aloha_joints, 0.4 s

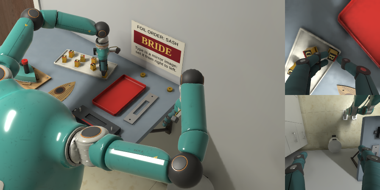R joints 100 113 -60 119 116 -100 -55, 351 -396 220, 0 0 -100, 0 100 0, 126, tips 0 -75 146, 12 74 147, -12 74 147. L joints 117 55 -105 80 -69 71 -94, 578 190 42, -1 -1 -100, -74 -68 1, 20, tips 0 19 145, 12 -18 147, -12 -18 147. Torso joints 431. Base. Camera -447 -784 1207, 59 42 -68, 60 -80 3
[2.050, 0.958, -1.828, 1.389, -1.205, 1.235, -1.645, 0.16, 0.000, 0.019, 0.145, 0.012, -0.018, 0.147, -0.012, -0.018, 0.147, 1.753, 1.966, -1.043, 2.078, 2.020, -1.740, -0.961, 1.00, 0.000, -0.075, 0.146, 0.012, 0.074, 0.147, -0.012, 0.074, 0.147, 0.431, 0.000, 0.000, 0.000]

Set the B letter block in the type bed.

[2.038, 0.955, -1.829, 1.390, -1.213, 1.222, -1.642, 0.00, 0.000, 0.006, 0.140, 0.012, -0.008, 0.143, -0.012, -0.008, 0.143, 1.753, 1.966, -1.043, 2.078, 2.020, -1.740, -0.961, 1.00, 0.000, -0.075, 0.146, 0.012, 0.074, 0.147, -0.012, 0.074, 0.147, 0.431, 0.000, 0.000, 0.000]
